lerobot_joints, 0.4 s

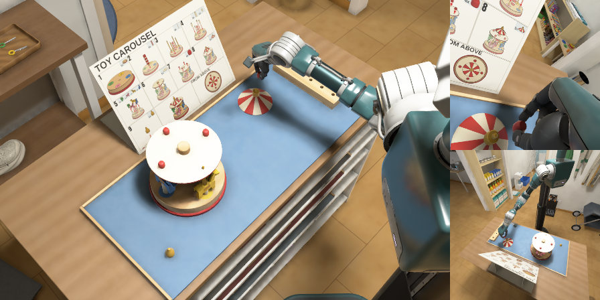R joints -21 27 48 95 12 -65 34, 264 -645 130, 1 -5 -100, 36 -93 5, 4, tips 15 33 124, 16 61 126, 7 44 67, -10 41 61, -21 40 54. Torso joints 890. Base. Camera 392 365 1193, -1 -56 -83, -100 2 1
{"j1.pos": -21.0, "j2.pos": 27.2, "j3.pos": 47.7, "j4.pos": 95.4, "j5.pos": 12.3, "j6.pos": -64.7, "j7.pos": 33.8, "grip.pos": 5, "thumb_x.pos": 14.7, "thumb_y.pos": 33.2, "thumb_z.pos": 124.4, "index_x.pos": 15.7, "index_y.pos": 61.3, "index_z.pos": 126.0, "middle_x.pos": 6.9, "middle_y.pos": 44.0, "middle_z.pos": 67.4, "ring_x.pos": -9.5, "ring_y.pos": 41.3, "ring_z.pos": 60.7, "little_x.pos": -21.1, "little_y.pos": 40.4, "little_z.pos": 54.2, "t1.pos": 890.5, "forward.pos": 0.0, "left.pos": 0.0, "turn_left.pos": 0.0}

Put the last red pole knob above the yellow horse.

{"j1.pos": -25.2, "j2.pos": 27.7, "j3.pos": 46.1, "j4.pos": 111.4, "j5.pos": 20.8, "j6.pos": -72.1, "j7.pos": 27.9, "grip.pos": 0, "thumb_x.pos": 15.1, "thumb_y.pos": 39.8, "thumb_z.pos": 122.7, "index_x.pos": 16.4, "index_y.pos": 54.7, "index_z.pos": 123.9, "middle_x.pos": 6.8, "middle_y.pos": 43.9, "middle_z.pos": 68.1, "ring_x.pos": -9.7, "ring_y.pos": 41.0, "ring_z.pos": 60.9, "little_x.pos": -20.8, "little_y.pos": 40.3, "little_z.pos": 54.1, "t1.pos": 890.5, "forward.pos": 0.0, "left.pos": -0.1, "turn_left.pos": 0.0}
